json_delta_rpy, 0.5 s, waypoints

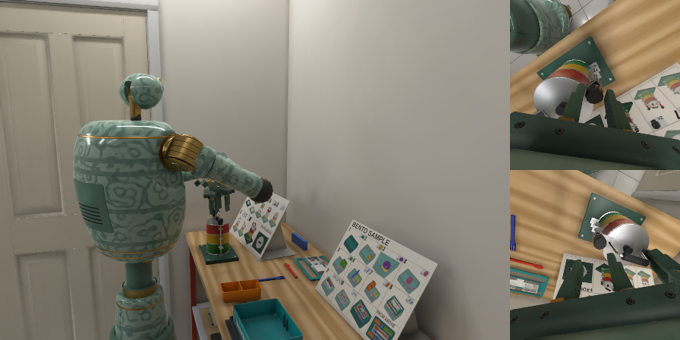R 387 -86 1102, 14 5 -99, 4 100 6, 37. L 466 40 1043, -1 0 -100, 99 16 -1, 31. Base. Camera -785 -1116 1539, 80 58 -17, 59 -81 0

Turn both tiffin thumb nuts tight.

{"right": {"position": {"x": 2.3, "y": -25.1, "z": 15.6}, "rotation": {"roll": 4.9, "pitch": -12.4, "yaw": -0.5}}, "left": {"position": {"x": -0.4, "y": -0.6, "z": -0.4}, "rotation": {"roll": 0.0, "pitch": 0.0, "yaw": -39.3}, "grip": 0.00}, "base": {"forward": 0.1, "left": -0.1, "turn_left": 0.0}}
